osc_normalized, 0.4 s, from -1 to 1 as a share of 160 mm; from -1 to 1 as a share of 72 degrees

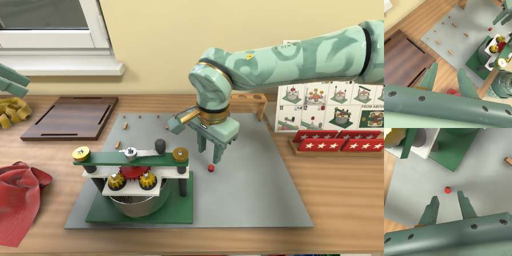R 490 -43 928, 1 -2 -100, 72 69 -1, 40. L 540 368 1090, 29 -53 -80, -87 -48 0, 42. Base. Head 0 42. Camera 193 1 1279, 74 0 -67, 0 -100 0

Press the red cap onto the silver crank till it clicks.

[0.020, -0.050, -0.142, 0.008, 0.013, -0.043, 0.28, 0.000, 0.000, 0.000, 0.000, 0.000, 0.000, 0.24, 0.000, 0.000, 0.000, 0.000, 0.000]
